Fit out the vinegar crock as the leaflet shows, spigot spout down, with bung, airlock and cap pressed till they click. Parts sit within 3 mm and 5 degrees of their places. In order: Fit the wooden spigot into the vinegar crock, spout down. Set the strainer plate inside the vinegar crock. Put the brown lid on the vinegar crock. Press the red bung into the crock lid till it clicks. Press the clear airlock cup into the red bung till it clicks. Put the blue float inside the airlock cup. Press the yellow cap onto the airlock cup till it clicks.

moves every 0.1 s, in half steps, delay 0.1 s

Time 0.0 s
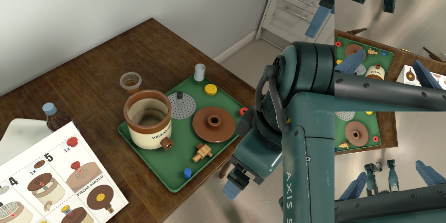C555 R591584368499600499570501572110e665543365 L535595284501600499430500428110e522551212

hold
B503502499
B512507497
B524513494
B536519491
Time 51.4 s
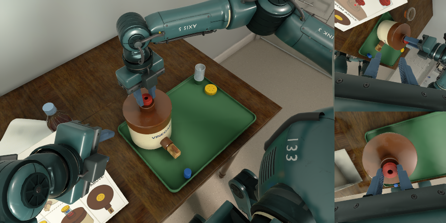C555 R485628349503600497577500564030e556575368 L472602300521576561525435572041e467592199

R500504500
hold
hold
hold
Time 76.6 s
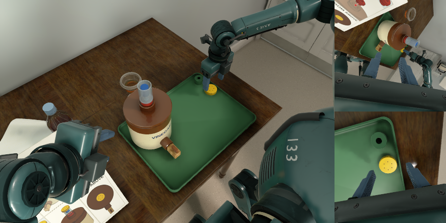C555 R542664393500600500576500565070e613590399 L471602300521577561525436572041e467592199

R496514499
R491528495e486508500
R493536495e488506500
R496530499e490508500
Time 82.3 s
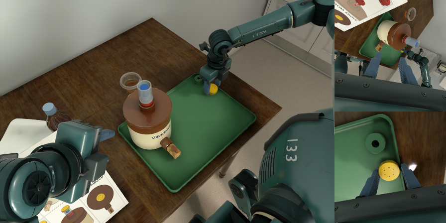C555 R542671393501600501576499565049e611592399 L472602300521577561525436572041e467592200

hold
R500502500500500500490
R498502500500500500490
R498502500500500500490
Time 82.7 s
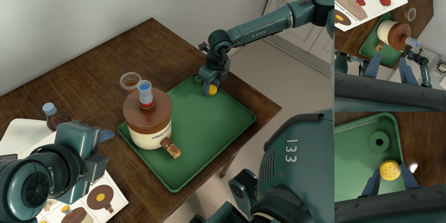C555 R540671392500600500576500565044e611592399 L471602300521577561525436572041e467592199

hold
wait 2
R500486500
R498468500
R491440495
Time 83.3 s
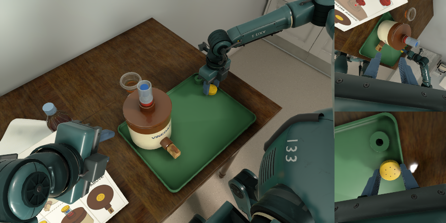C555 R540670392500600500576500565044e611592399 L471602300521577561525436572041e467592200

R482422489
R470414476
R458414466498500500500
R447414460
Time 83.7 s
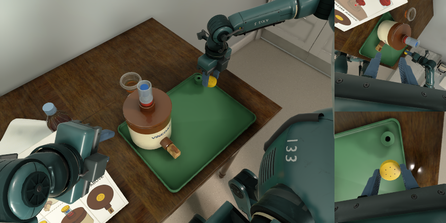C555 R537655390500600500576500565044e610586398 L472602300521577561525436572041e467592200

R443418458e447456486
R440420455
R440424453
R440428451
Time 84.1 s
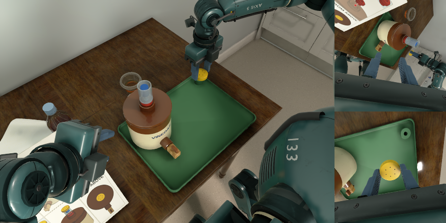C555 R524635380500600499576501565044e595575394 L472602300521577561525436572041e467592199

R438428451
R436430451
R433432450
R433436448
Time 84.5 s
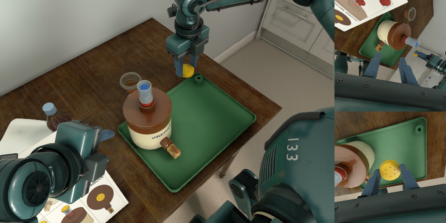C555 R512622371500600499576500565044e585570388 L472602300521577561525436572041e467592199

R433438448
R431438446e435468435
R431442444
R431456446
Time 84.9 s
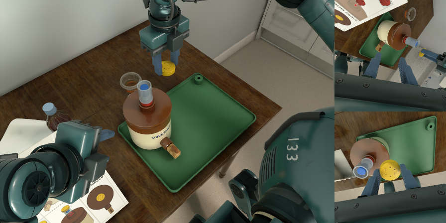C555 R498608359500600499576501565044e570564376 L472602300521577561525436572041e467592199

R438474451
R461500470
R484520490
R498522502
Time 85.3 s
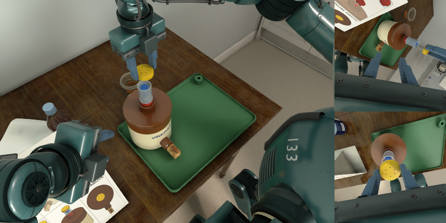C555 R486602349500600499576500565044e558562363 L471602300521577561525436572041e467592199

R500508502498500502500
hold
hold
R500516498507500505500
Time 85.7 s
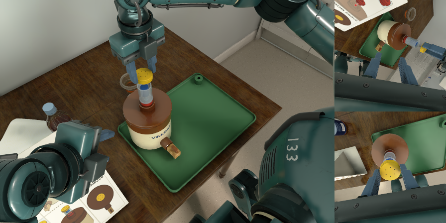C555 R485605350499600499576501565044e558563364 L472602300521577561525436572041e467592199

R501530494514500510500
R501530494514500512500
R502520498512500510500
R500512502
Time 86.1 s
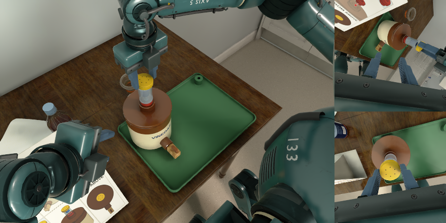C555 R486609349493600506576501565044e560563367 L472602300521577561525436572041e467592199

R498508502502500502500
R497504505
R496502503
R498504502495500497500
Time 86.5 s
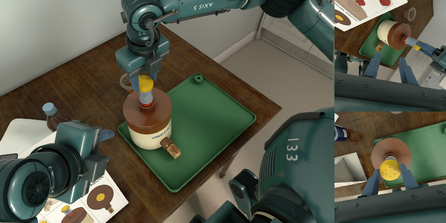C555 R485611349491599509576501565044e561563367 L472602300521577561525436572041e467592199

R500506500489500492500
R500506500486500488500
R500504498486500488500
R500502498491500491500
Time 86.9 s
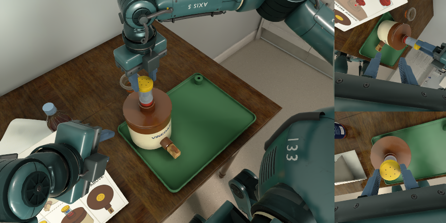C555 R485612349496600503576501565044e559566367 L472602300521577561525436572041e467592199

hold
hold
R500506500
R500514500
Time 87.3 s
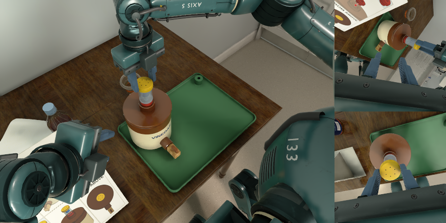C555 R485613349500600498576501565044e558567366 L472602300521577561525436572041e467592199

R500518500
R500520500
R500528500
R500534500
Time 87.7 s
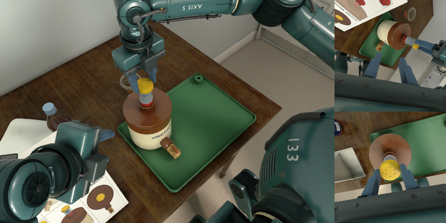C555 R485614349499600499576501565044e558567366 L472602300521577561525436572041e467592199

hold
hold
R500520500
R500510500
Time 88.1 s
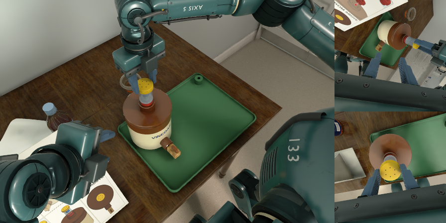C555 R485614349499600499576501565044e558568366 L472602300521577561525436572041e467592199

R500498500
R500490498
R500488498
hold
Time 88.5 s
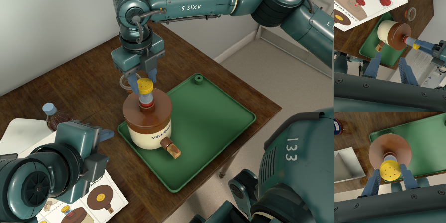C555 R485614349500600498576501565044e558568366 L471602300521577561525436572041e467592199

hold
hold
R500502500
R500506500
hold
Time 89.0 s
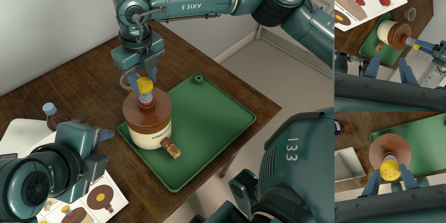C555 R485614349500600498576501565044e557568366 L471602300521577561525436572041e467592199

R500500500500500500520
hold
hold
hold
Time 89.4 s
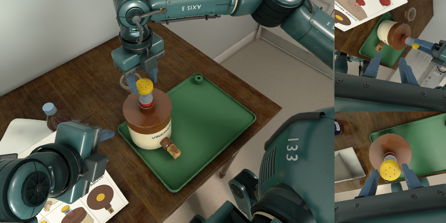C555 R485614349500600499576501565061e557568366 L472602300521577561525436572041e467592199

R500500500
R500486500
R504470499
R526454498
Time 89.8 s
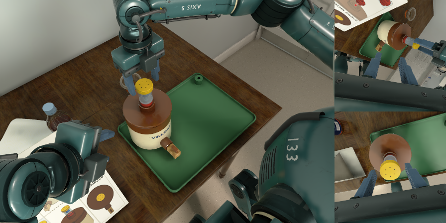C555 R485613349500600498576501565064e557567366 L472602300521577561525436572041e467592199

R552446498
R578456496e566460544
R594474491
R600486490
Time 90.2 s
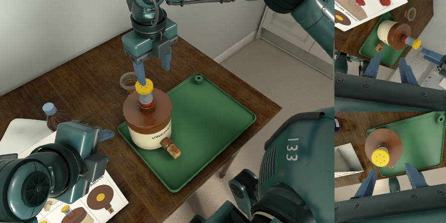C555 R495603348500600499576501565064e565561371 L472602300521577561525436572041e467592199

R592494494
R570500495
R548502495
R522500497
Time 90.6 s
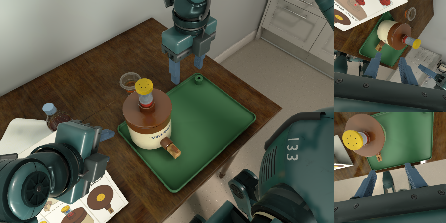C555 R514602347499600499576501565064e580558380 L472602300521577561525436572041e467592199

R506500499500500500500
hold
R500500500
hold
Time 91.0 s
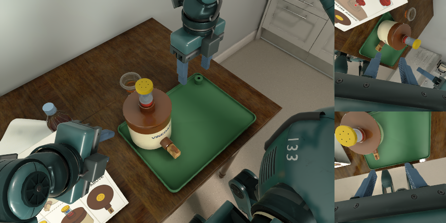C555 R517602346499600499576501565064e582557381 L472602300521577561525436572041e467592199

hold
hold
hold
hold
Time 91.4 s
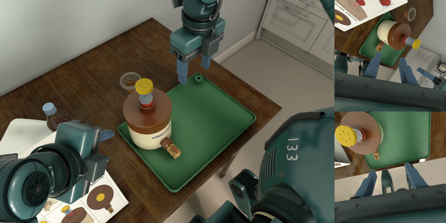C555 R517602347500600499576501565064e582557381 L472602300521577561525436572041e467592199

hold
hold
hold
hold
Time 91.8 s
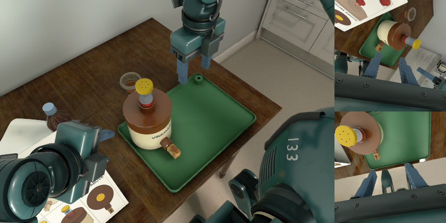C555 R517602347500600499576501565064e582557381 L472602300521577561525436572041e467592199

done
